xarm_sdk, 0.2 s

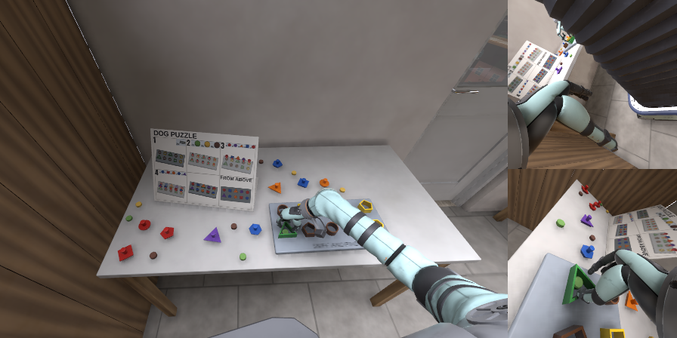R 431 -239 819, 0 0 -100, 58 81 0, 20, tips 14 17 104, 16 63 106, 5 37 56. L 68 330 814, 0 0 -100, -62 79 0, 81, tips 13 10 103, 18 -89 104, 3 -90 105. Base. Head -15 43. Camera 87 -21 1486, 69 -19 -70, -25 -97 1
right.set_servo_cartesian([431.0, -238.9, 818.6, -180.0, 0.0, 144.5])
right.set_gripper_position(214)
right.move_thumb(14.0, 17.0, 104.3)
right.move_index(16.1, 63.0, 105.6)
right.move_middle(5.3, 36.9, 55.8)
left.set_servo_cartesian([67.5, 330.3, 813.8, -179.9, 0.0, -141.9])
left.set_gripper_position(850)
left.move_thumb(12.7, 10.3, 103.3)
left.move_index(17.8, -89.0, 104.3)
left.move_middle(3.4, -89.5, 105.2)
base.move(0.0, 0.0, 0.0)
head.move(-14.7, 42.8)

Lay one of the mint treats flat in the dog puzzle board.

right.set_servo_cartesian([431.0, -239.1, 838.4, -180.0, 0.0, 144.5])
right.set_gripper_position(242)
right.move_thumb(13.6, 14.8, 104.5)
right.move_index(13.1, 63.0, 105.6)
right.move_middle(5.3, 36.9, 60.8)
left.set_servo_cartesian([67.4, 330.1, 814.0, -179.9, 0.1, -141.9])
